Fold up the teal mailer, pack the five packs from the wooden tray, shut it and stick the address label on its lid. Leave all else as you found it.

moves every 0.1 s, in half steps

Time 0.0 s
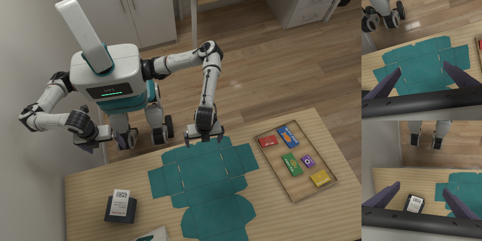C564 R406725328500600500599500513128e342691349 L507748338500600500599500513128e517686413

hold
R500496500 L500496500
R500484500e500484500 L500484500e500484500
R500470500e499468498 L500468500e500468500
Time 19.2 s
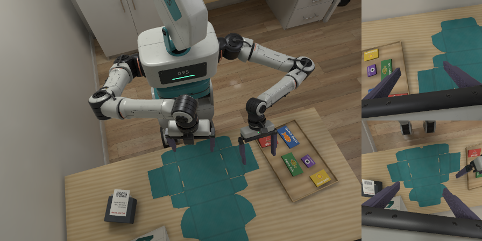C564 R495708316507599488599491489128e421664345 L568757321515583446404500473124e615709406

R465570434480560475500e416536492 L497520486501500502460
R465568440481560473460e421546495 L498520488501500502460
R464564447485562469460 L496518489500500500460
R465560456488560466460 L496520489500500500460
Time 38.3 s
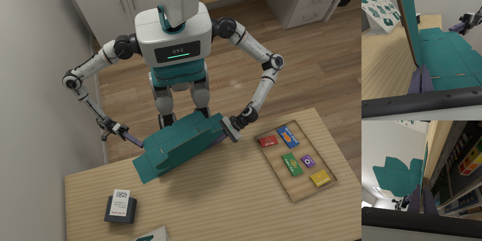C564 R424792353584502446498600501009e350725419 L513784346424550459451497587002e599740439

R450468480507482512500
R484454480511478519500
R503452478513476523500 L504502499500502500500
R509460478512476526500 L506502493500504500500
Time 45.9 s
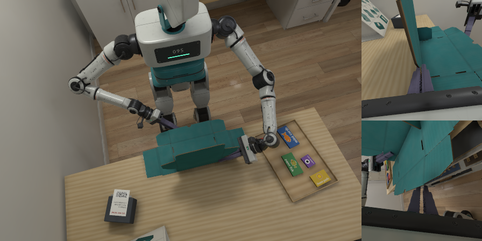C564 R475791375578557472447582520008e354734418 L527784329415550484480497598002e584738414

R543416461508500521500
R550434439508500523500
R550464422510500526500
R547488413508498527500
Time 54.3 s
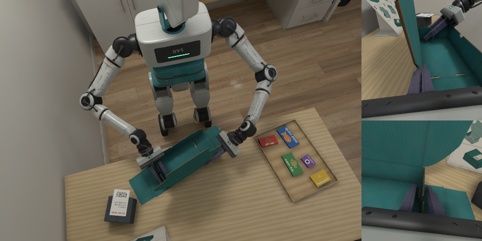C564 R460788303542561432415500447030e372737393 L509784325426550456447496585002e589742424

hold
hold
hold
R499502496500500500500
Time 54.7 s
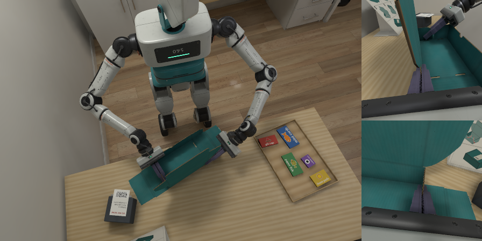C564 R460788303542560433415500447002e372737393 L509784325426550456447496585002e589742424

hold
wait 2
L500504500499500498510
L500504500499500498508
hold
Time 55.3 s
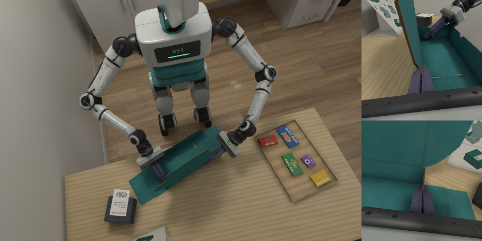C564 R460788303543560433416500446002e372736393 L509784325426550455447496584006e589742424

hold
hold
hold
L517486511
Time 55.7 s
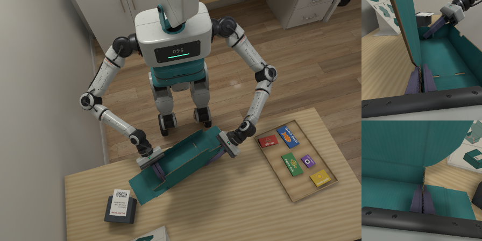C564 R460788302543560433415500447002e372736393 L509785325426550455447497585010e589742424

L550466531
L576452545
L582448549
L572456544505498502500
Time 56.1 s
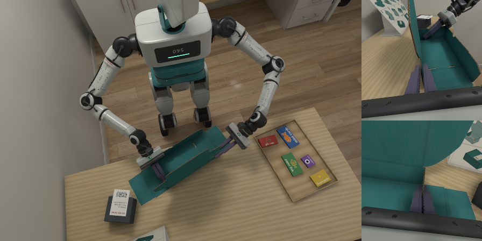C564 R460788302543560433415500447002e372736393 L523776334426550455446497584010e600736434

L559470532512490504500
L542484516519484506500
L527498503524478508500
L516506496526476507500
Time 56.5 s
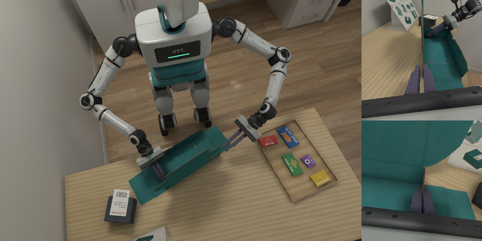C564 R460788302543560433415500447002e372736393 L533772338430553453437484576010e605731441

L515508494528476507500
L516508496528476507500
L515508494528474507500
L515508494528474507500
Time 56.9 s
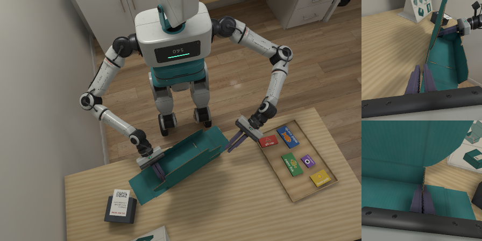C564 R460788302543560433415500447002e372736393 L536773338435559452427468561010e606728440

L515508494527476505500
L515508494527476505500
L514508497526474507500
L515510494526474507500
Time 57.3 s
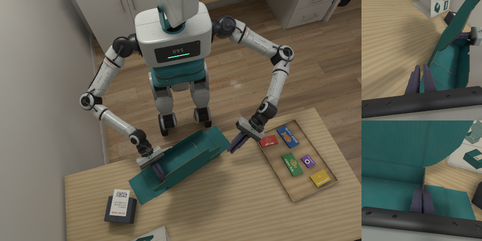C564 R460788302542560433415500447002e372736393 L539775336441566453419452535010e606726438

L514510493528476507500
L510512492528476507500
L505514490528474507500
L502514487527474505500
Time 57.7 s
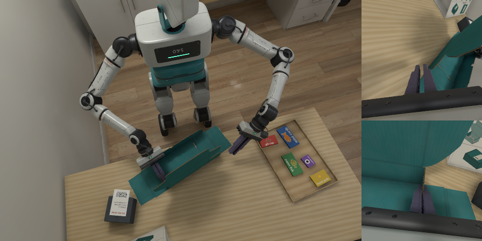C564 R460788302542560433415500447002e372736393 L541777335446572457418443508010e605725434

L500518487527476505500
L499518485526476507500e487494471
L499518485526474507500
L499516485527474505500
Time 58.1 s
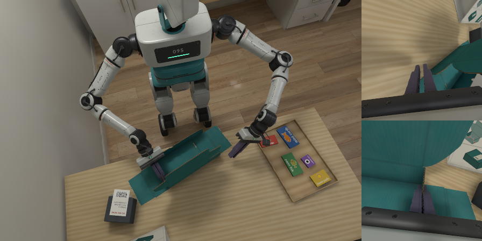C564 R460788302542560433415500447002e372737393 L541781332449578463422440481010e602724427

L499518485527476505500
L484520478524480506500
L454522468517486505500
L438522470509494501500
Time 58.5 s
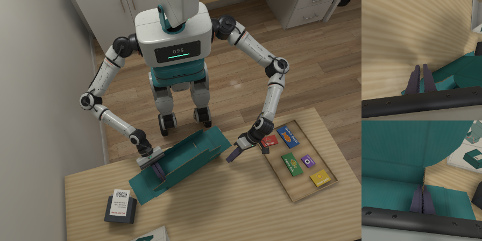C564 R460788302542560433415500447002e372737393 L537785327450581470429442459010e595725418

L439518486504500499500
L452512520500498500500
L469506560498494501500
L467502578499488503500
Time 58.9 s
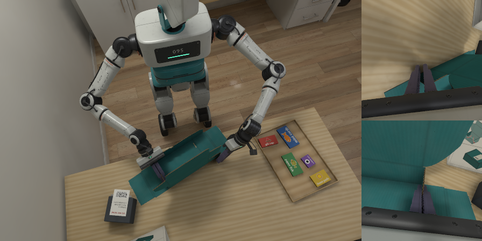C564 R460788302542561433415500447002e372737393 L526788331451582470430443457010e594726418

L443500570498486505500
L422502543496482506500
L416502514496474508500
L422500484496466508500
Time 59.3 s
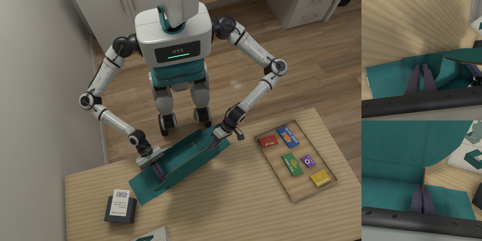C564 R460788303544560433416500446002e371736393 L512788340454579460440439449010e595729421

L432500461496464506500
L451498441497464503500
L471498426499462503500
L487500436499470503500
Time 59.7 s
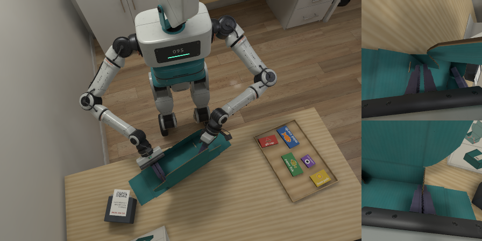C564 R460788302543560433416500446002e372736393 L501788329465577447458436436010e583736412

L497500469500486500500
hold
hold
hold
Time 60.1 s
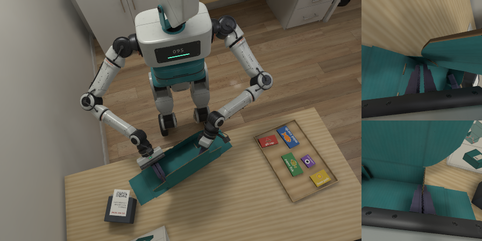C564 R460788302542560432415500447002e372737393 L500788325468577445462436433010e580737410

L507500530498516501500e530488517
L516500560498530501500
L532502569501534497500
L544502561503536497500
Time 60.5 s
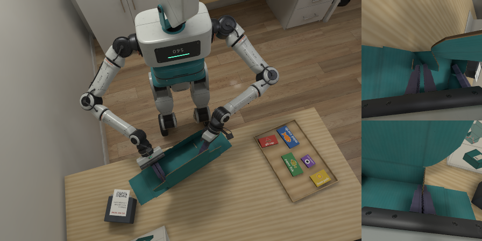C564 R460788302542560432415500447002e372737393 L503788335460577450451436441010e589734416

L551500558505534496500
L552498562507528495500
L539496577505518496500
L524494594505510496500e543476553
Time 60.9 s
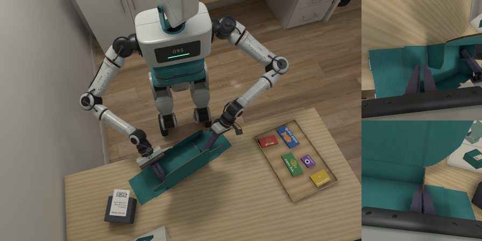C564 R460788302542560432415500447002e372737393 L513787349453580461438439450010e600728426

L514494601505506496500e536478551
L507496600505502496500e531484550
L488502596503494497500
L465506585504486499500
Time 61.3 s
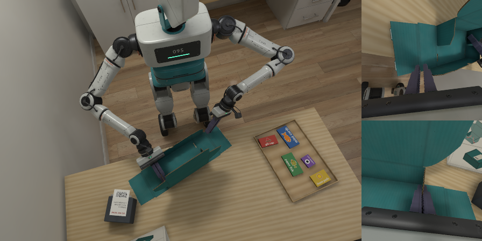C564 R460788302542560433415500447002e372737393 L514787371455582463436442449010e606725437

L441506549502484499500
L431508508500488500500
L458506473500498500500
L498504448500510500500e492486473
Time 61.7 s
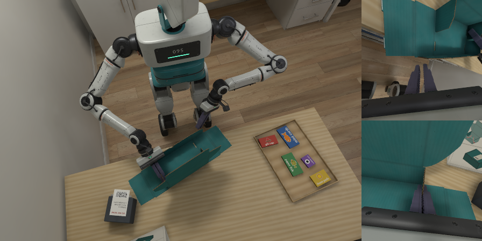C564 R460788302542560433415500447002e372737393 L502788375459582460441443444010e599734431

L521502429501520502500
L524502419498524505500
L500498413494522507500
L473498416494520507500
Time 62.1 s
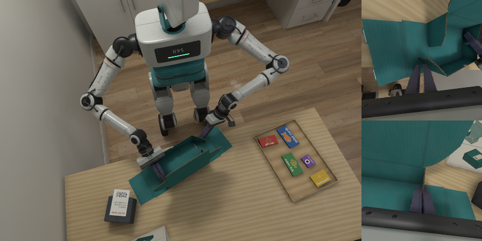C564 R460788302542560432415500448002e372737393 L505788358450580466434440455010e599729426

L444498435495520508500
L427498459496520506500
L417500488497518503500e450508450
L421500510498516501500
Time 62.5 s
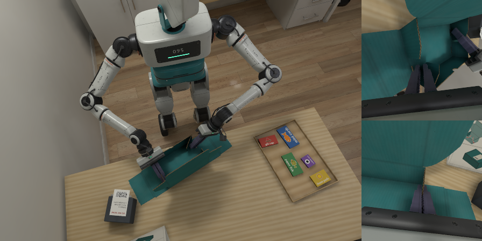C564 R460788302542560432415500447002e372737393 L493788348443577472431436465010e588731414

L452500513498510501500
L483500506
L495502504
hold
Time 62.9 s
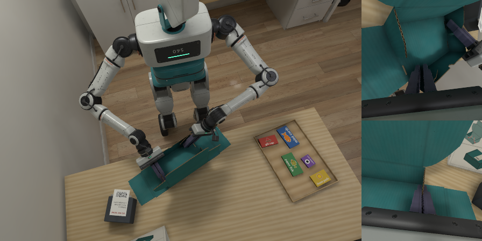C564 R460788303543560433416500446002e371736393 L485788350441577475429436470010e585732411

L504502501500498500540
L540500494500492500500
L581500489502484499500
L598500511503478497500
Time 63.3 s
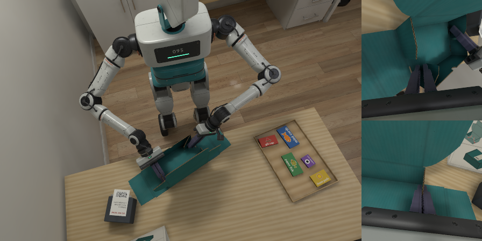C564 R460788303543560433416500446002e372736393 L493788349443577471431436465010e590731415

L594494536504480494500
L592480541504488494500
L596474535
L596474531501500497500
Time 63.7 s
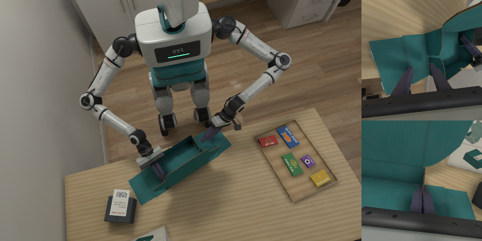C564 R460788302543560433415500447002e372736393 L514784357449579467433439457050e603725430

L597486533e546458573
R499502498501500497500 L597496537e539460577
R499502498503500497500 L596500541501502502500e533464584
R497500499505500492500 L589500544e526466582
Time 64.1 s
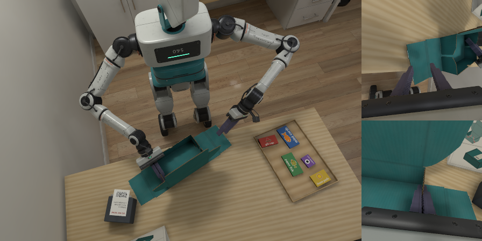C564 R460788302543560433416501447002e372736393 L535782365449579468433439458050e612716448

R497500497509500484500 L575498543499500503500e518464572
R495498498515500477500 L539502524
R494498496516502473500e486474497 L497504499
R496496495511502479500 L455502472499502503500
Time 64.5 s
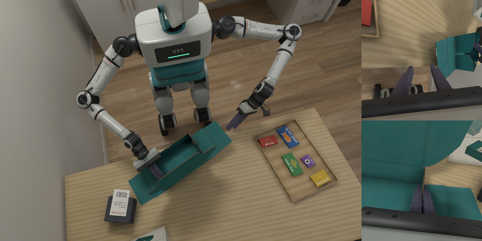C564 R459788302553559439417520448002e369732393 L544782370448578467434438458050e614712457

R497498497 L430492453498500505500
R500502500495500510500 L432478453496500508500
R503504501485500523500 L444464459495500508500
R505504502482500528500 L449458459493500509500
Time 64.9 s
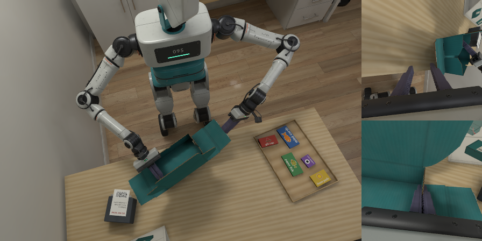C564 R459788302549560437416514448002e370733393 L530778361443575465437433460050e611717445

R503504503486500524500 L445462454495500508500
R503504503490498514500 L437470444493500505500
R501502502496498506500 L429482434492498501500
L425500429490498495500
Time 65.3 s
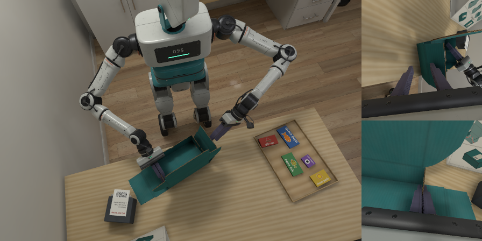C564 R460788302542560432415500448002e372736392 L517772349441571462439429464050e605721432

R500502500500498500500 L426514431490500491500
L440522447493498481500
L461520463495496470500
L475516477498494465500
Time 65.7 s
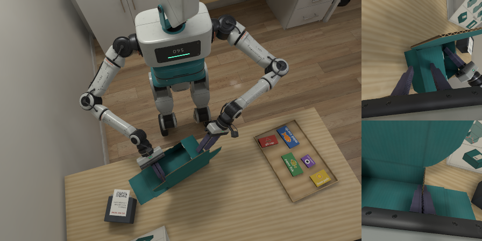C564 R460788302542560432415500447002e372736393 L504775338451576458430437467050e594723416

L488518491501492463500e454478444
L497516499503492463500
L499516498506492464500
L499520498508490465500
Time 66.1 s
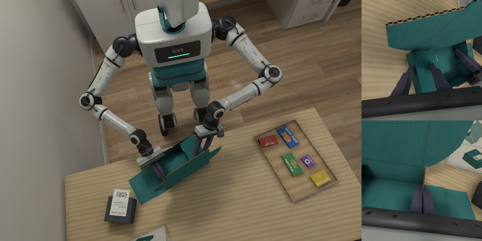C564 R460788302542560432415500447002e372736393 L502778336476587457418458461050e583719404

L499524498510490464500
L499528498513490465500
L501530497515488465500
L501538497515488467500
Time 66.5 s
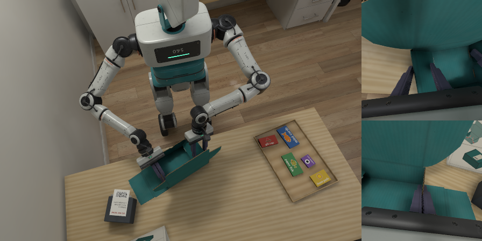C564 R460788302542560432415500447002e372736393 L502783336503593465414484452050e567716394

L501542497512490470500
L502528499508494480500
hold
hold
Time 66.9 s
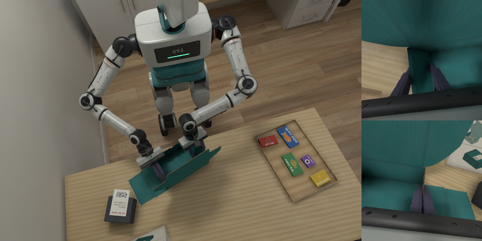C564 R460788302542560432415500447002e372736393 L502788335519594471415501447050e556716390

hold
L508502504500500500460
L516502509500500500460
L521500511500500500460
